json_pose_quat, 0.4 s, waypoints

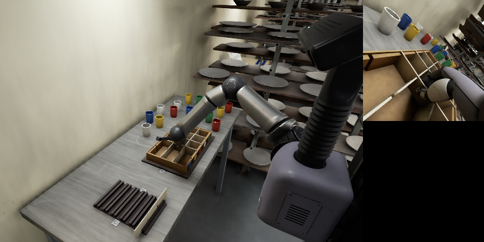R 547 -283 38, 10 -12 -99, 26 -95 15, 0, tips 14 37 103, 18 51 105, 3 47 103, -10 46 101. Base. Camera 150 493 696, 38 -77 -50, -89 -46 4
{"arm": {"position": [0.547, -0.283, 0.038], "rotation": [0.069, 0.988, 0.135, 0.041], "gripper": 0.000, "thumb": [0.014, 0.037, 0.103], "index": [0.018, 0.051, 0.105], "middle": [0.003, 0.047, 0.103], "ring": [-0.010, 0.046, 0.101]}, "base": [0.000, 0.000, 0.000]}

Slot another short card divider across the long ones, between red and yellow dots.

{"arm": {"position": [0.547, -0.283, 0.040], "rotation": [0.068, 0.988, 0.135, 0.040], "gripper": 0.002, "thumb": [0.014, 0.035, 0.103], "index": [0.018, 0.053, 0.105], "middle": [0.003, 0.049, 0.103], "ring": [-0.010, 0.049, 0.101]}}
